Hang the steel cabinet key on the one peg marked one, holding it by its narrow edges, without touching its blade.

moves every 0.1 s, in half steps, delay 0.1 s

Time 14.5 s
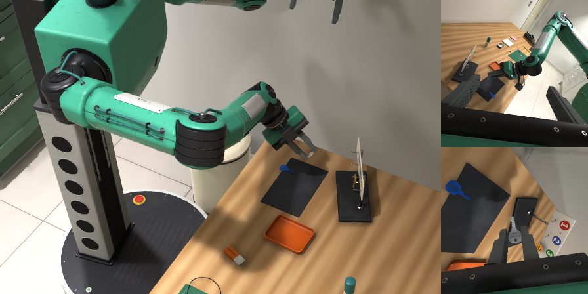C545 R544834585562578488574447542021e475749517 L547770650477529407407464511110e507814747

R526498505468454496500
R526498505468454494500
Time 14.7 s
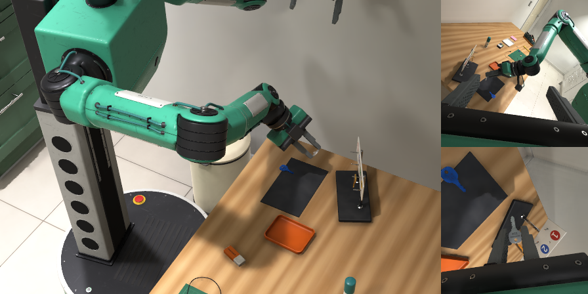C545 R547834586565575490564453560021e476747519 L547770649477529407407464511110e507814747

R526500503468454494500
R524500501466456494500e509472525
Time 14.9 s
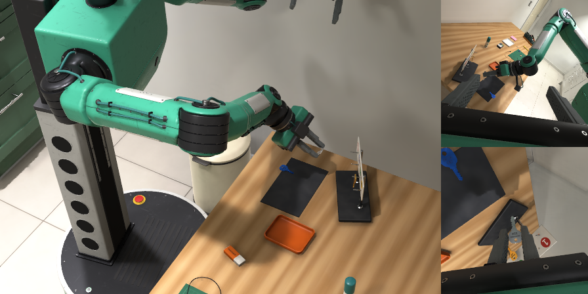C545 R550834586568573492552460575021e476745521 L547770650477529407407464511110e507814747

R522498501464456494500e509476525
R522498499464456494500e505500509
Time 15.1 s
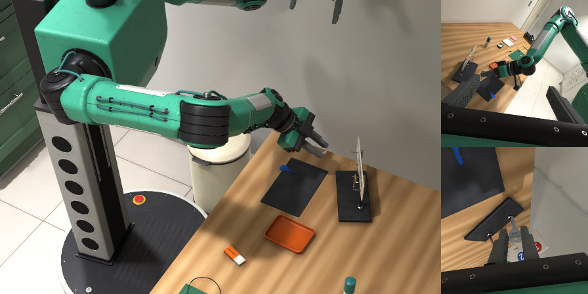C545 R553834586571570494538470588021e477742524 L547770650477529407407464511110e507814747

R520500498464458494500e501520492
R519502494467462492500e501520492
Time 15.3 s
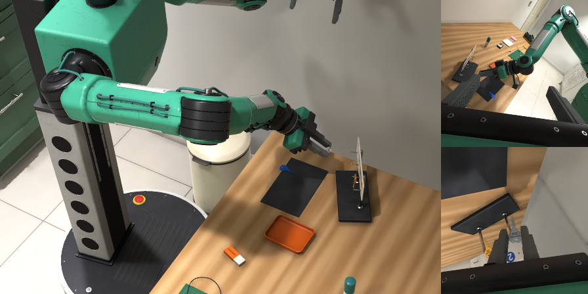C545 R555834586573568496523481596021e477743523 L547770650477529407407464511110e507814747

R517500496471466492500e499520490
R512500497476474495500e499516492
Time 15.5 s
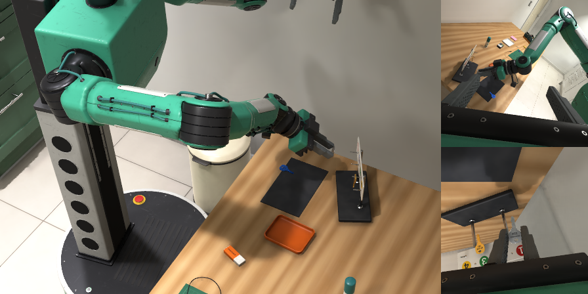C545 R557835586575566498510492599021e477745522 L547770649477529407407464511110e507814747

R506500497484482496500e497516490
R502498496492490497500
